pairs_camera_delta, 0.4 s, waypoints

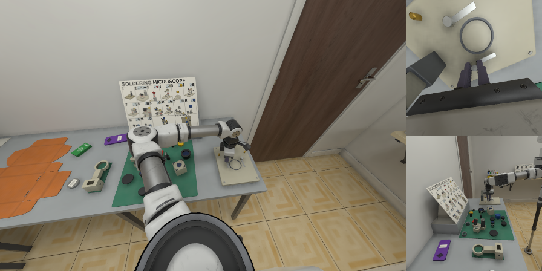R 131 127 756, 1 70 71, -13 71 -70, 15. Base. Camera 678, 0 -70 -72

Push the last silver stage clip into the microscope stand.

position x=+0 y=+7 z=+8 grip=-15 | base forward=+0 left=+0 turn_left=+0.0
